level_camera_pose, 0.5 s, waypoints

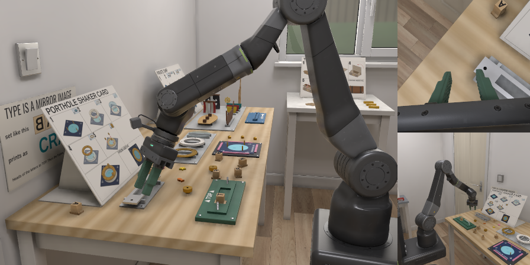R -144 381 883, -40 88 -24, -51 0 86, 40. Base. Camera 452, 0 26 97, 100 1 0
R464595471460588476449500586040 B500500500

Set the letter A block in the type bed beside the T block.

R453595471456590505511500599040
